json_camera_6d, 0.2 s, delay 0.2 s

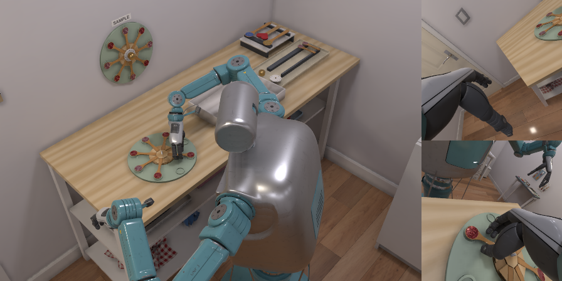R -124 50 1837, 9 74 67, -17 67 -72, 27, tips 15 26 124, 24 68 126, 6 68 125. L -298 282 1384, 2 73 69, 83 37 -42, 96, tips 15 12 123, 21 -106 124, 4 -106 125. Base. Camera 2120, -2 -73 -68
{"right": {"position": [-0.124, 0.050, 1.837], "rotation": [0.981, 0.054, -0.186, -0.173, 0.672, -0.720], "gripper": 0.027, "thumb": [0.015, 0.026, 0.124], "index": [0.024, 0.068, 0.126], "middle": [0.006, 0.068, 0.125]}, "left": {"position": [-0.298, 0.282, 1.384], "rotation": [0.557, -0.579, 0.596, 0.830, 0.368, -0.418], "gripper": 0.096, "thumb": [0.015, 0.012, 0.123], "index": [0.021, -0.106, 0.124], "middle": [0.004, -0.106, 0.125]}, "base": [0.000, 0.000, 0.000]}

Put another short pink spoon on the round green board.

{"right": {"position": [-0.116, 0.001, 1.815], "rotation": [0.839, 0.334, -0.429, -0.541, 0.589, -0.601], "gripper": 0.032, "thumb": [0.015, 0.024, 0.124], "index": [0.024, 0.070, 0.125], "middle": [0.006, 0.071, 0.125]}, "left": {"position": [-0.298, 0.282, 1.384], "rotation": [0.557, -0.579, 0.596, 0.830, 0.368, -0.418], "gripper": 0.096, "thumb": [0.015, 0.012, 0.123], "index": [0.021, -0.106, 0.124], "middle": [0.004, -0.106, 0.125]}, "base": [0.000, 0.000, 0.000]}
